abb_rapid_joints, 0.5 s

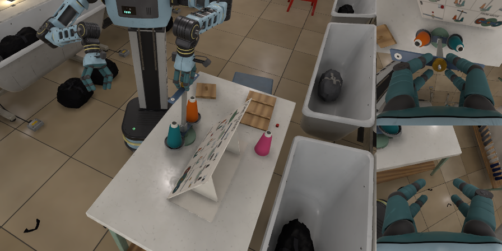R joints 49 38 -50 119 37 -85 100, 543 -108 251, 63 17 -76, 63 -69 36, 50, tips 18 -33 131, 19 33 131, -19 33 131, -19 -33 131. L joints 101 35 -91 66 96 -99 -168, 580 241 316, 0 0 -100, 95 -32 0, 24, tips 19 20 131, 19 -20 131, -19 -20 131, -19 20 131. Torso joints 677. Base. Camera 1357 250 942, -67 1 -74, -2 100 3
T_ROB_R: MoveAbsJ [48.8,38.5,-49.9,118.8,36.8,-84.7,99.7], vmax, fine, tool0;
T_ROB_R: g_MoveTo 49.6;
T_ROB_R: Set_thumb [18.5,-32.6,131.3];
T_ROB_R: Set_index [18.6,33.2,130.9];
T_ROB_R: Set_middle [-18.6,32.8,131.2];
T_ROB_R: Set_ring [-18.6,-33.0,131.2];
T_ROB_L: MoveAbsJ [101.0,35.3,-91.1,66.0,96.0,-98.5,-167.5], vmax, fine, tool0;
T_ROB_L: g_MoveTo 23.7;
T_ROB_L: Set_thumb [18.5,20.1,131.1];
T_ROB_L: Set_index [18.6,-19.8,130.7];
T_ROB_L: Set_middle [-18.6,-20.1,130.9];
T_ROB_L: Set_ring [-18.6,19.5,131.1];
Set_torso [677.2];
Set_base [0.0,0.0,0.0];

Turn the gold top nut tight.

T_ROB_R: MoveAbsJ [48.7,38.5,-49.9,118.8,36.7,-84.6,99.7], vmax, fine, tool0;
T_ROB_R: g_MoveTo 50.0;
T_ROB_R: Set_thumb [18.5,-32.8,131.4];
T_ROB_R: Set_index [18.6,33.3,130.8];
T_ROB_R: Set_middle [-18.6,33.6,131.3];
T_ROB_R: Set_ring [-18.6,-33.8,131.3];
T_ROB_L: MoveAbsJ [101.9,35.0,-92.0,65.9,96.8,-98.4,-124.6], vmax, fine, tool0;
T_ROB_L: g_MoveTo 23.5;
T_ROB_L: Set_thumb [18.5,20.2,131.0];
T_ROB_L: Set_index [18.6,-19.4,130.6];
T_ROB_L: Set_middle [-18.6,-19.7,130.8];
T_ROB_L: Set_ring [-18.6,19.4,130.8];
Set_base [-0.1,0.2,0.0];
